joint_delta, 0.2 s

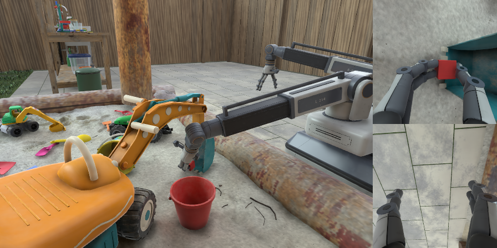R joints -17 100 237 0 -100 -73, 670 20 268, 0 0 -100, 0 100 0, 126, tips 0 -75 146, 12 74 147, -12 74 147. L joints 79 77 252 32 -78 36, 303 790 43, 51 -9 -86, 43 -83 34, 33, tips 0 49 152, 12 -1 141, -12 -2 141. Torso joints 14. Camera -559 1191 601, 85 -39 -35, -42 -91 0

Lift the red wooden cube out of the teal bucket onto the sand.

L527502485481508469485t500487501i500506497m500510495
